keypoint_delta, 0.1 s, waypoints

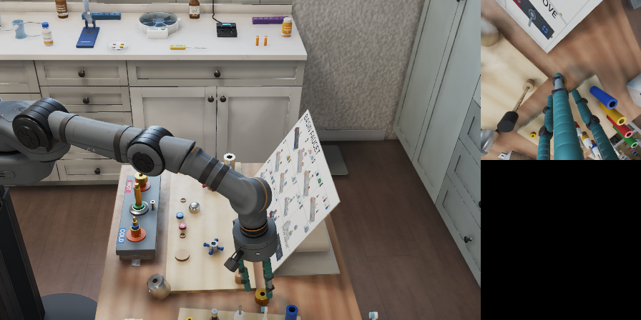R 90 1031 855, 14 99 1, 99 -14 7, 51. Base. Camera 1093, 2 60 80, 100 -4 0

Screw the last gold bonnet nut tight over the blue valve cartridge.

R501512501501500499501500499 B500500500
